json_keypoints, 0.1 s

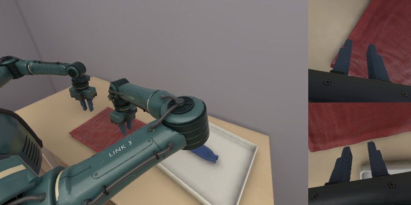R 418 -107 87, 1 0 -100, 100 0 1, 27. L 426 157 90, -1 0 -100, 36 -93 0, 25. Base. Camera 99 -435 548, 70 42 -58, 52 -85 1
{"right": {"points": [417.3, -106.3, 206.7, 395.0, -106.6, 86.5, 442.0, -106.4, 86.9]}, "left": {"points": [427.3, 157.6, 209.9, 433.8, 136.2, 89.9, 417.8, 178.2, 90.0]}, "base": [0.0, 0.0, 0.000]}

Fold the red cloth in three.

{"right": {"points": [458.1, -103.3, 211.4, 431.6, -102.9, 91.3, 485.7, -102.7, 91.5]}, "left": {"points": [464.2, 154.1, 213.7, 482.0, 133.9, 93.6, 444.3, 172.5, 93.7]}, "base": [0.0, -0.1, 0.000]}
